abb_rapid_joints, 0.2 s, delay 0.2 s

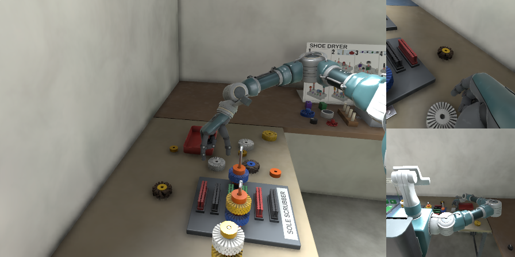R joints 100 70 -112 101 116 -40 -4, 526 -209 46, -17 33 -93, 88 48 0, 51, tips 15 2 125, 15 92 126, 6 44 74, -10 40 66, -21 39 60. Torso joints 592. Base. Camera 501 574 538, 12 -88 -45, -99 -14 1
MoveAbsJ [100.2,69.6,-111.7,101.4,115.6,-40.3,-3.7], vmax, fine, tool0;
g_MoveTo 50.9;
Set_thumb [15.0,1.8,124.6];
Set_index [14.7,91.8,125.9];
Set_middle [6.4,43.6,74.1];
Set_ring [-9.8,40.4,65.8];
Set_little [-21.4,38.7,59.8];
Set_torso [592.4];
Set_base [0.0,0.0,0.0];

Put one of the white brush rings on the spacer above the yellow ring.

MoveAbsJ [97.7,68.9,-113.5,101.5,115.1,-36.1,-4.9], vmax, fine, tool0;
g_MoveTo 43.4;
Set_thumb [14.9,8.0,124.6];
Set_index [14.8,88.2,125.9];
Set_middle [5.7,43.1,74.0];
Set_ring [-9.8,40.2,65.0];
Set_little [-21.2,38.7,59.9];
Set_torso [594.8];
